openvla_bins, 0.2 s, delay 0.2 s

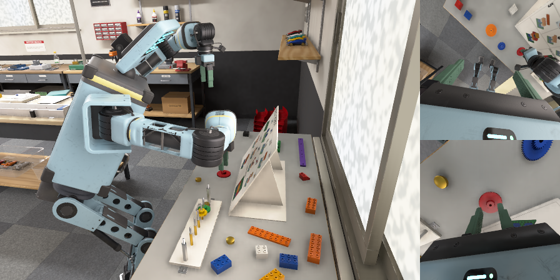R 56 106 1213, 5 91 41, 46 -38 80, 33. L -14 -261 1282, 5 91 41, 28 38 -88, 110. Base. Camera 638, -5 -91 -41

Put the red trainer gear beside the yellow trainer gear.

128 134 131 128 128 128 77 128 128 128 128 128 128 255 128 128 128
